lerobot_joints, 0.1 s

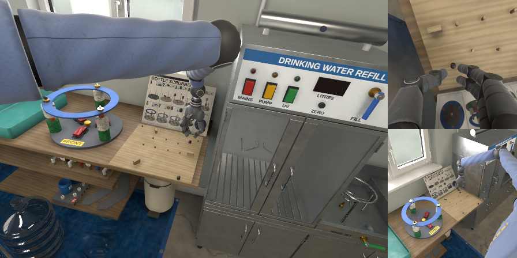R joints 92 55 -126 69 -59 13 45, 792 -675 73, -1 0 -100, 47 88 0, 20, tips 0 -22 177, 15 21 178, -15 20 178. Torso joints 840. Base. Camera -155 -596 760, 82 -8 -57, -1 -99 11
{"j1.pos": 92.5, "j2.pos": 55.2, "j3.pos": -125.6, "j4.pos": 69.0, "j5.pos": -59.3, "j6.pos": 12.9, "j7.pos": 44.7, "grip.pos": 13, "thumb_x.pos": 0.0, "thumb_y.pos": -21.9, "thumb_z.pos": 176.6, "index_x.pos": 15.2, "index_y.pos": 20.7, "index_z.pos": 178.0, "middle_x.pos": -15.2, "middle_y.pos": 20.5, "middle_z.pos": 178.2, "t1.pos": 839.5, "forward.pos": 0.0, "left.pos": 0.0, "turn_left.pos": 0.0}

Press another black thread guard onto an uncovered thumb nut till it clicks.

{"j1.pos": 92.0, "j2.pos": 55.1, "j3.pos": -126.0, "j4.pos": 69.4, "j5.pos": -58.1, "j6.pos": 12.4, "j7.pos": 45.3, "grip.pos": 13, "thumb_x.pos": 0.0, "thumb_y.pos": -22.1, "thumb_z.pos": 176.8, "index_x.pos": 15.2, "index_y.pos": 21.2, "index_z.pos": 177.9, "middle_x.pos": -15.2, "middle_y.pos": 20.3, "middle_z.pos": 178.3, "t1.pos": 834.1, "forward.pos": 0.0, "left.pos": 0.0, "turn_left.pos": 0.0}
